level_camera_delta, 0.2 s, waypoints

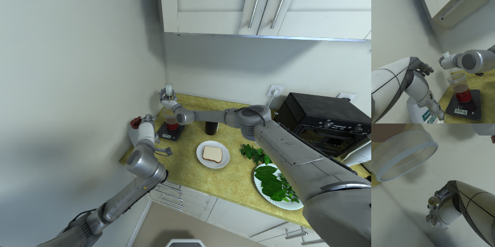R -103 371 720, 3 -34 94, -99 14 8, 20, tips 15 30 133, 25 60 134, 7 71 134, -11 72 130. L -143 426 435, 6 70 71, 28 67 -69, 104, tips 9 10 133, 25 -112 135, 6 -113 135, -11 -113 131. Base. Head 0 41. Camera 654, 0 66 75, 100 0 0

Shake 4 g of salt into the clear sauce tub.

R499516500500500500485t490527491i499495498m499484493r501495499 L500501501500500500500t500500500m500500500 B500500500
